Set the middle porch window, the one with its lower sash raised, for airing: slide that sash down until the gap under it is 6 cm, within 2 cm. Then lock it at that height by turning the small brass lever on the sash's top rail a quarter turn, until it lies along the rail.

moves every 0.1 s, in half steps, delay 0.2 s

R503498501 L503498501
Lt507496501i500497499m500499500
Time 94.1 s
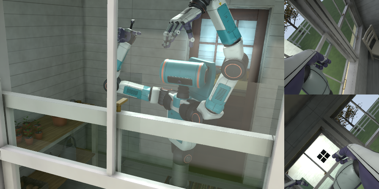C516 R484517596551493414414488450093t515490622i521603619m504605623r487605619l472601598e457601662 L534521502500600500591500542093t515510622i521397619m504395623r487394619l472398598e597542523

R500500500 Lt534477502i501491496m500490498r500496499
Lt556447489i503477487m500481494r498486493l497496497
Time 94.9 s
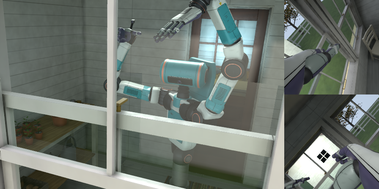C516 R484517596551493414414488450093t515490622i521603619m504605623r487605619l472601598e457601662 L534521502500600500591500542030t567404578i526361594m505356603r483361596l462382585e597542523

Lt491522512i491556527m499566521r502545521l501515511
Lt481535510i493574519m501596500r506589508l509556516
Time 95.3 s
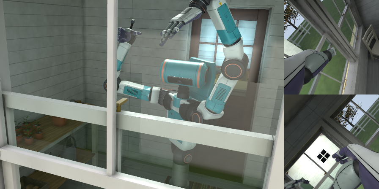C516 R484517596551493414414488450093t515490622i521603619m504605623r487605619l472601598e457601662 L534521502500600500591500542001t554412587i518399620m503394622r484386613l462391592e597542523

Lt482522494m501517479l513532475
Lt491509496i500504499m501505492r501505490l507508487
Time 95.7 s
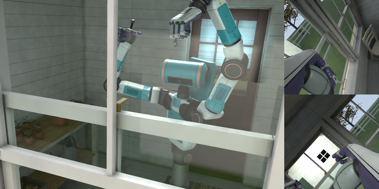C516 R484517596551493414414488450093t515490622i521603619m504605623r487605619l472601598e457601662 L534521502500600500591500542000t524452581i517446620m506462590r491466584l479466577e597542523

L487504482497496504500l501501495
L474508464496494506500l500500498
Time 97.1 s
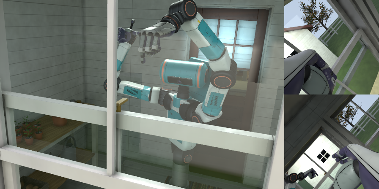C516 R484517596551493414414488450093t515490622i521603619m504605623r487605619l472601598e457601662 L501532456481595476571530564000t522455580i518450619m506464587r491469578l480468571e582548511

L443520421488484512500
L444518423488486512500
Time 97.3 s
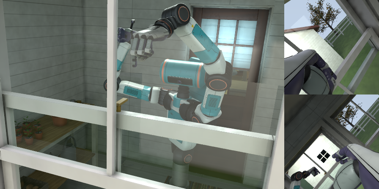C516 R484517596551493414414488450093t515490622i521603619m504605623r487605619l472601598e457601662 L495533447478593471565536566000t522455580i518450619m506464587r491469578l480468571e577550508

L443516425487486515500
L446522428487484515500
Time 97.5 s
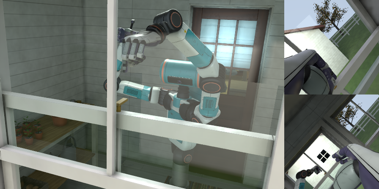C516 R484517595551493414414488450093t515490622i521603619m504605623r487605619l472601598e457601662 L488536438476591465560542568000t522455580i518450619m506464587r491469578l480468571e571552507

L453534434488484512500
L466544445489486510500e480534476
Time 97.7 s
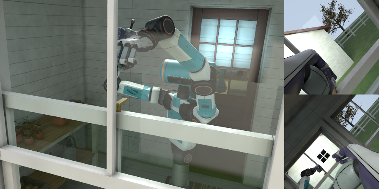C516 R484517596551493414414488450093t515490622i521603619m504605623r487605619l472601598e457601662 L482538430473588460553548570000t522455580i518450619m506464587r491469578l480468571e562555506

L479552461491488509500
L492550473493492508500
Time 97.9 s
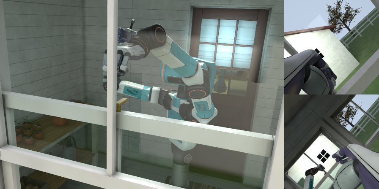C516 R484517596551493414414488450093t515490622i521603619m504605623r487605619l472601598e457601662 L477542422473585455547553571000t522455580i518450619m506464587r491469578l480468571e556559505

L496540482494494507500
L497524493496496506500
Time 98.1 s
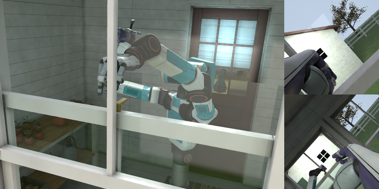C516 R484517595551493414414488450093t515490622i521603619m504605623r487605619l472601598e457601662 L475549418472583451543556571000t522455580i518450619m506464587r491469578l480468571e557562502

hold
hold
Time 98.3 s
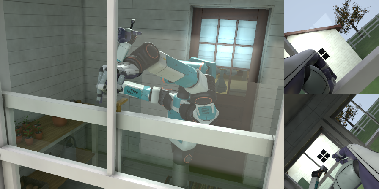C516 R484517595551493414414488450093t515490622i521603619m504605623r487605619l472601598e457601662 L475553416471581449540558571000t522455580i518450619m506464587r491469578l480468571e560563500

hold
L502500499
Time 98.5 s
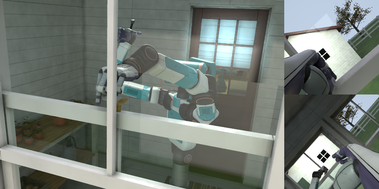C516 R484517596551493414414488450093t515490622i521603619m504605623r487605619l472601598e457601662 L474553416471581449539559570000t522455580i518450619m506464587r491469578l480468571e562563499

hold
L498502501
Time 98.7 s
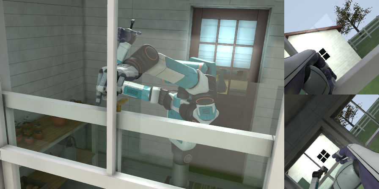C516 R484517596551493414414488450093t515490622i521603619m504605623r487605619l472601598e457601662 L475553416471581449539559570000t522455580i518450619m506464587r491469578l480468571e562563499

L498510505
L499524507
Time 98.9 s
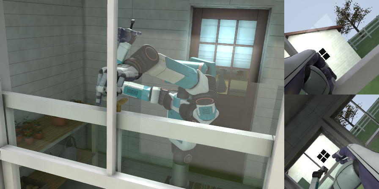C516 R484517596551493414414488450093t515490622i521603619m504605623r487605619l472601598e457601662 L474553416471581449539559570000t522455580i518450619m506464587r491469578l480468571e561563499

L500540504
L500554500
